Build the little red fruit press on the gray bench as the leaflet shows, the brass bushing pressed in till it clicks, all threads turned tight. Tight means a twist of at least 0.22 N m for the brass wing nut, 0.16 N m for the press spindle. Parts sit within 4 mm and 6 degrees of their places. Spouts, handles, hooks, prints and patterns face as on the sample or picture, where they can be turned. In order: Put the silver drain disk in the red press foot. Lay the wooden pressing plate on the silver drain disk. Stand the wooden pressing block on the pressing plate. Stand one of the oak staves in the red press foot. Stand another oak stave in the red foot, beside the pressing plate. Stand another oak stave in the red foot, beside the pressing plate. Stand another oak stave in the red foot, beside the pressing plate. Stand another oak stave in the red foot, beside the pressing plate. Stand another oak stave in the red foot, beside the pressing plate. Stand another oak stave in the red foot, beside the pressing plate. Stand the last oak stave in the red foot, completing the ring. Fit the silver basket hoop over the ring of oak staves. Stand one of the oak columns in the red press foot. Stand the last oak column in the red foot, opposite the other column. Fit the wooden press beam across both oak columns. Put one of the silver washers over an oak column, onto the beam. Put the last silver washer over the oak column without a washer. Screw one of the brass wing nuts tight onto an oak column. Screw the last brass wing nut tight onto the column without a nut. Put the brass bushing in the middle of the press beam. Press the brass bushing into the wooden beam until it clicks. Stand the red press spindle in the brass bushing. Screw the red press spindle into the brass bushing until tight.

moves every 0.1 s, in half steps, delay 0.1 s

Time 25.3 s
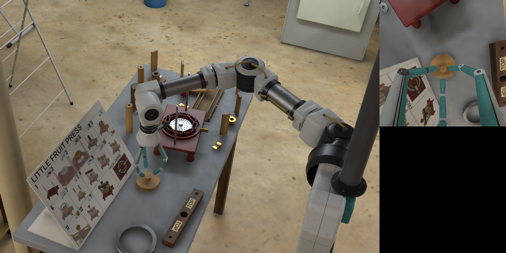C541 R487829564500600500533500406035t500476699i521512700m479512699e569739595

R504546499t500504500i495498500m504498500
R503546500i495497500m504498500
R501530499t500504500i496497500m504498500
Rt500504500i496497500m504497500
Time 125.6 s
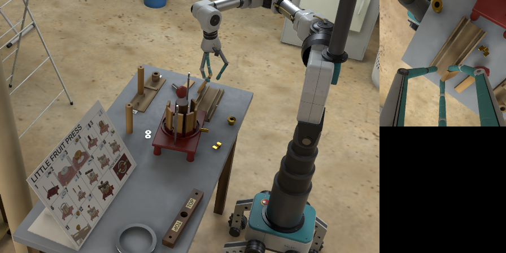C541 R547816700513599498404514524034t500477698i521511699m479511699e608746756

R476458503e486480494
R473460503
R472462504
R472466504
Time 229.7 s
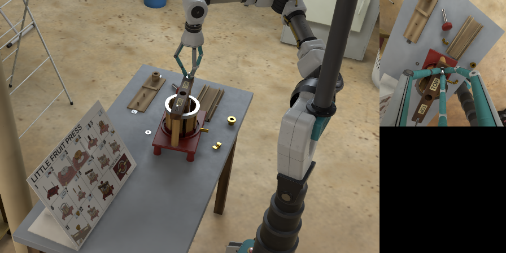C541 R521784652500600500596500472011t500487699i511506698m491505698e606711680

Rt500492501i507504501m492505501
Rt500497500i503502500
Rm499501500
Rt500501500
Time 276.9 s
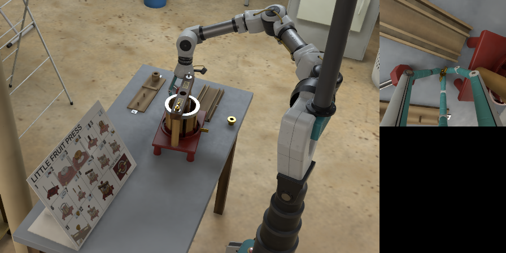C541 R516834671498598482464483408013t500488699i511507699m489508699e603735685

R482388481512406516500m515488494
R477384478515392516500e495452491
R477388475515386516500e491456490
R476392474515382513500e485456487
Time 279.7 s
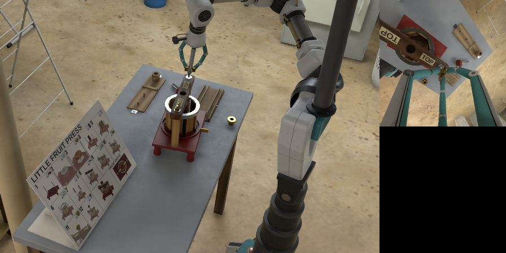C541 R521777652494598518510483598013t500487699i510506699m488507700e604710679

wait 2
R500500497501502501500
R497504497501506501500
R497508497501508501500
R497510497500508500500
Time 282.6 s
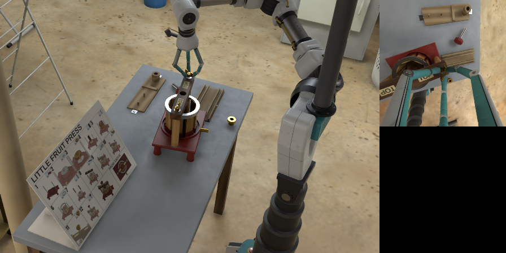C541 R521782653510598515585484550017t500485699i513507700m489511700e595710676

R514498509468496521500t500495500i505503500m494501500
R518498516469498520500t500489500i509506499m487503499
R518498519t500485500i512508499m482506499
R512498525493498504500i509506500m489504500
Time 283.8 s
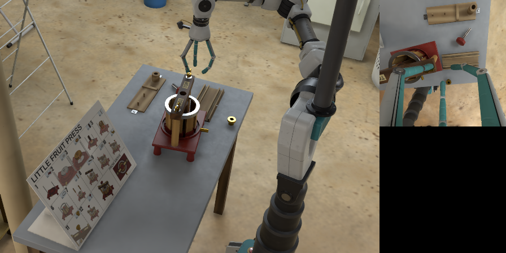C541 R529783662499600500581501558052t500465700i527515700m473516699e615718685

R528498466501492499500t500507499
R512496459501492501500t500502500
R497498459500492500500
R483500461500492500500t500497500
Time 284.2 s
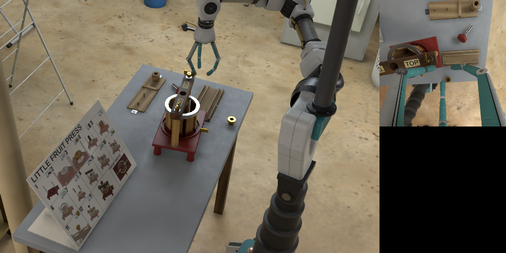C541 R532783657499600500579501561047t500473699i527515700m473516699e616717685

R474500469500492500500t500496501
R465498480500492500500t500494501
R462498491500492500500t500494501
R462498505501492499500t500494501e473494492
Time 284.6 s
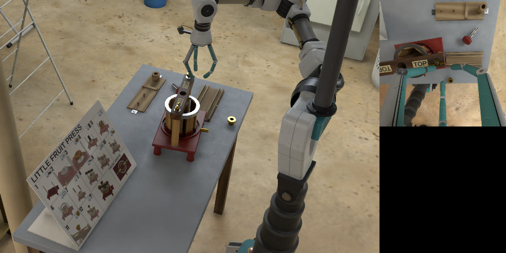C541 R527783654499600500576501565048t500471699i527515700m473516699e611717683

R467498517501494499500t500495501
R476498527500494500500t500496501
R487498533500494500500
R501500537500494500500
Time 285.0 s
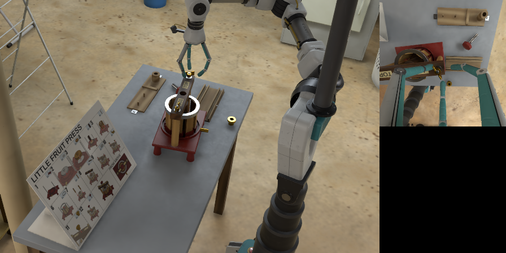C541 R522783657500600500573500568052t500465700i527515700m473516699e608716682

R513498535501494501500t500501500
R523498528501494501500t500503499
R532498520501494501500t500504499
R537498507500494500500t500506499
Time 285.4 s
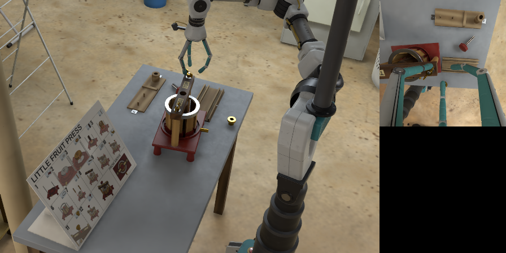C541 R525783663499600500571501571054t500463700i527515700m473516699e612718684

R538498495501492499500t500507499
R533498480501492499500t500508499
R531498466500492497500t500508499
R517498457500492500500t500505499
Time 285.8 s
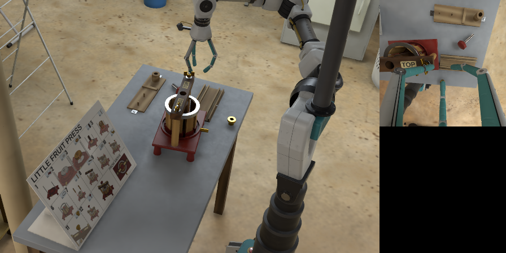C541 R530783661500600500568500573048t500470699i527515700m473516699e616718685

R500498459500492500500t500499500
R486500461500492500500
R477498466500492500500t500494501
R467498476500492500500t500493501
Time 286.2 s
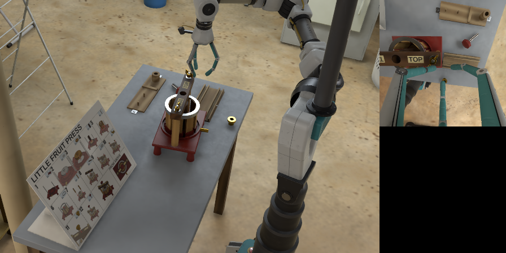C541 R530783656499600500565500576047t500473699i527515700m473516699e613718684

R461498487500492500500t500493501
R460498501500492500500t500494501e473494492
R465498513500494500500
R478498512
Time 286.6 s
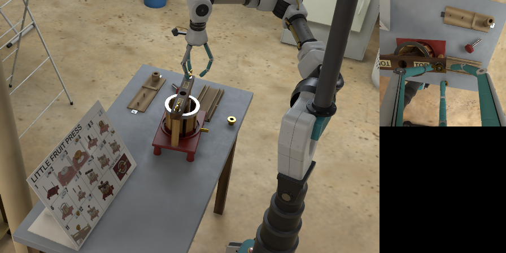C541 R523783655500600500561500579051t500467699i527515700m473516699e608717683

R488498508
R496498501
hold
Rt500501500
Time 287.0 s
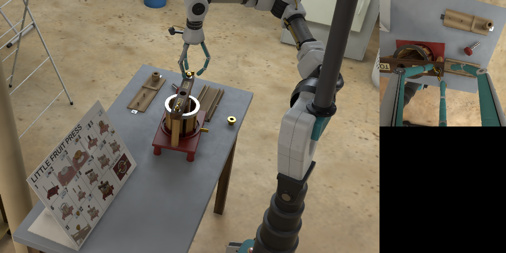C541 R522783657500600500561500579052t500465700i527515700m473516699e607717682

Rt500502500
R500498506500498500500
R496498517500496500500t500503500
R499498528500494500500
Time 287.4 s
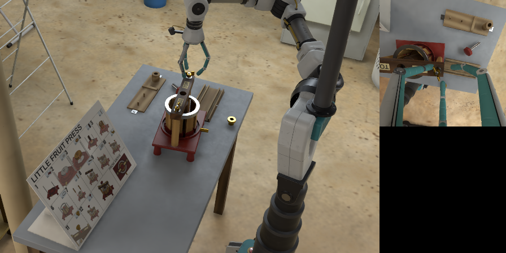C541 R521783658500600500560501580051t500466700i527515700m473516699e607717682

R504498534501494499500t500504500
R516498532501494499500
R524498526500494500500t500505499
R532498514501494501500
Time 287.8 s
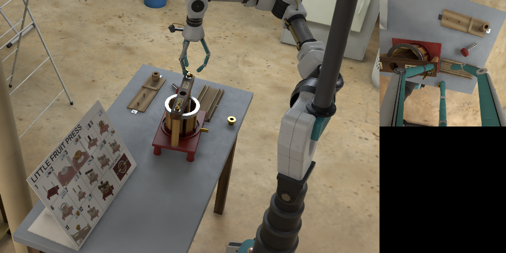C541 R523783663500600500557500582052t500466700i527515700m473516699e610718683

R537498502501494501500t500506499
R536498489500492500500t500505499
R531498477500492500500
R523498468500492500500
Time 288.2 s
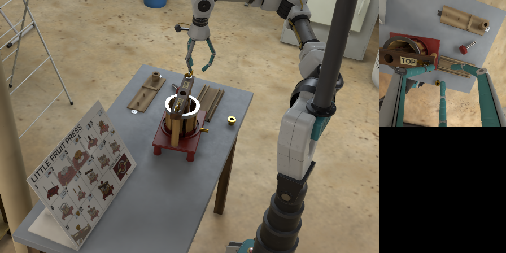C541 R528783663499600500554500584048t500472699i527515700m473516699e615719685

R512498459501492499500
R499498457501492499500t500498500
R485498460500492500500t500497500
R473498468500492500500t500495501
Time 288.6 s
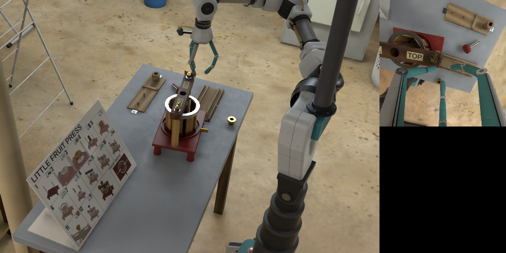C541 R529783658499600500551500586046t500475698i527515700m473516699e613718684

R466498477500492500500t500493501
R462498491500492500500t500492501
R460498504500494500500t500493501e471498492
R467498517500494500500e480496494
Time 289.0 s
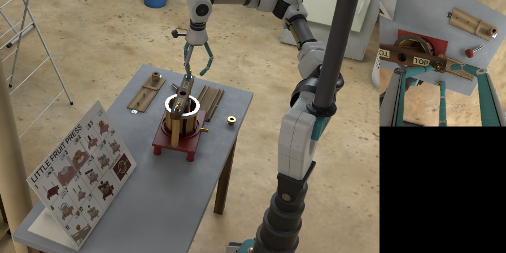C541 R523783656500600500547500589050t500468699i527515700m473516699e607718683

R475498526500494500500t500497501
R487498533500494500500
R500498535500494500500t500501500
R511498533501494501500t500503500
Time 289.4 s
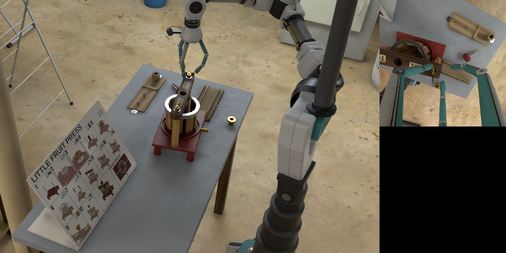C541 R520783661500600499543500590053t500463700i527515700m473516699e606718682

R523498528501494501500t500505500
R530498518501494501500t500506499
R537498507501492499500t500507499
R536500494501492499500t500508499
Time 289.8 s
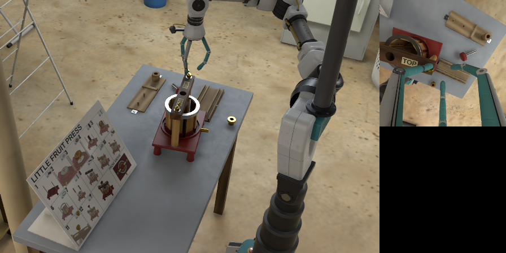C541 R523783665499600500540500592053t500464700i527515700m473516699e611719684

R539500478500492497500t500508499
R531498469500492500500
R514496462500492500500t500498500
R499498460500492500500
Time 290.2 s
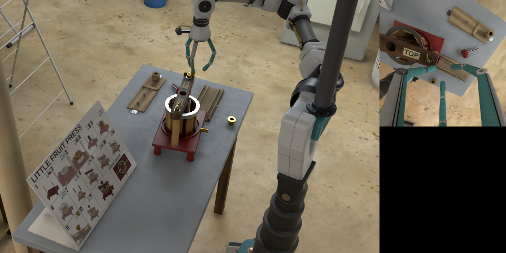C541 R528784661499600500536500593046t500473699i527515700m473516699e614719685

R488498460500492500500t500494501
R477498464500492500500t500494501
R467498473500492500500t500493501
R462498486500492500500t500493501
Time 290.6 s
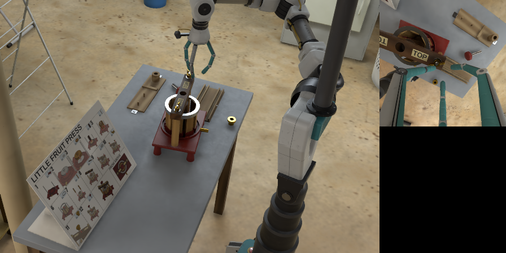C541 R526784657499600500532500595049t500470699i527515700m473516699e610719684

R460498498500494500500
R464498511500494500500
R472498523500494500500t500498500
R481498526500494500500
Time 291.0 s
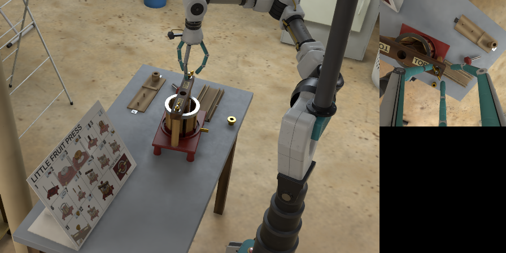C541 R520784658500600500528500596053t500464700i527515700m473516699e605719682

R491498522t500502499
R497498506t500504499e503498500
R499498484t500505499e499496499
R507496463t500501500i495497500m504497500e500490497
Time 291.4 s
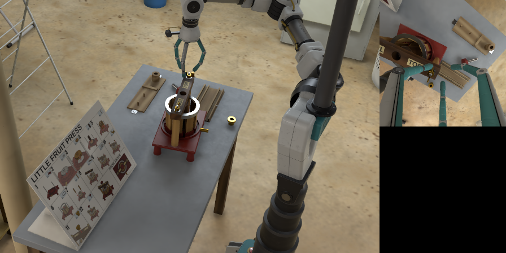C541 R518784660500600499527501596052t500465699i527515700m473516699e604718682

R515496448t500499500i490495500m509495500e506494500
R520496451t500501500i498499500m501499500
R517498465t500509499i495497498m504498499
Rt500502500i498499500m501499500
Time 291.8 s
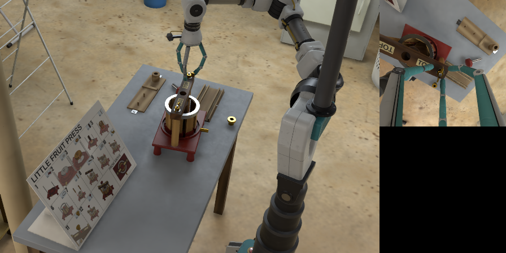C541 R520783653500600500527500596042t500468699i521512699m477513699e605717682

Rt500504500i496498500m503498500
Rt500507501m503498501
Rt500501500m501500500
R500498497t500504499i493496498m507496498
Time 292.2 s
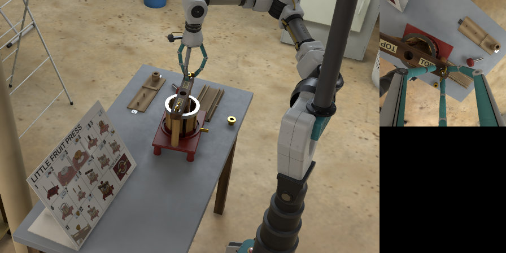C541 R521784653500600500527500596032t500475700i517510699m481511700e605717682

Rt500506497i487492496m513492496
Rt500512497i485491495m516490495
Rt500509498i488493496
R502498493t500503500i492495498m507495498
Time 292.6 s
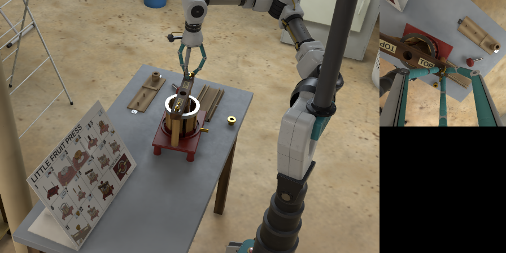C541 R521784653500600500527500596014t500484696i510506697m489507697e605717682

R500498492501494501500t500497501i495498499m503497499
R502498490t500498501
R502498493500528500500m504497499
R502498493500570500500i494497498
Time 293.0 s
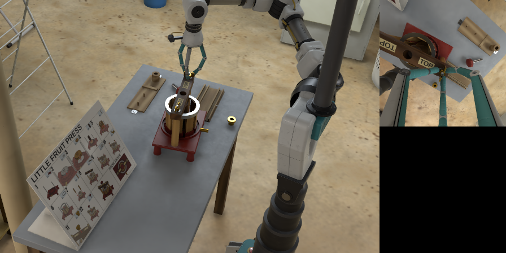C541 R521784653499600500528500596017t500482698i511506698m489508698e605717682

R502498493500600500500
R502498493500580500500
R502498493500548500500
hold
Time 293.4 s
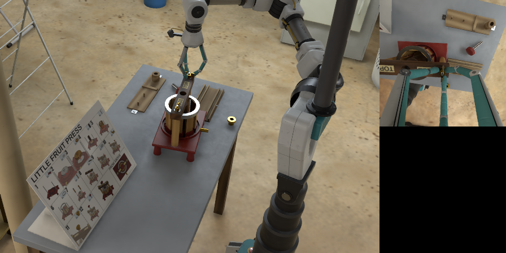C541 R521784653500600500568500574016t500482698i512504698m491510698e605717682

hold
hold
hold
R502498496
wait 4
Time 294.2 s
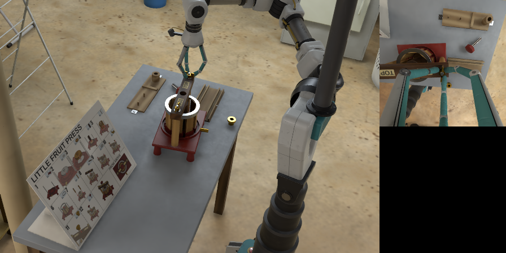C541 R521784653500600500569500573016t500482698i511504698m491509698e605717682

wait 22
R500496494500504500500
R500496492500526500500
R499498490500554500500
R499498490500584500500
R499498490500602500500
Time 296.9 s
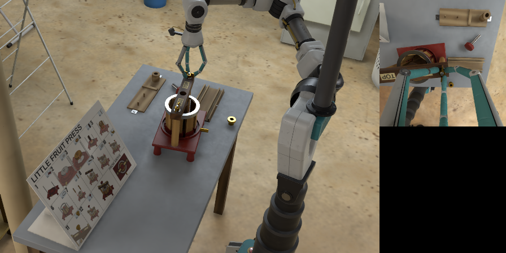C541 R521784653500600500581500559016t500482698i511504698m491510698e605716682

R500496492500612503500e507490499
R500496492500616503500
R500496492500616503500
R498498491499616501500e503488497
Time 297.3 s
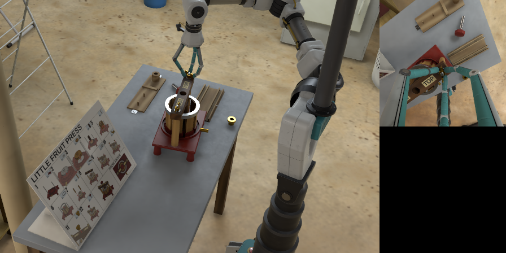C541 R521784653500600501600500501016t500482698i511503698m493512697e605714681

R496496493499616501500t500502500i492498498m500491499e502486496
R493496493499616501500t500503500e502486496
R495496494500612500500m498488500e503490497
R495496494500606500500t500504499m497487500e503490497
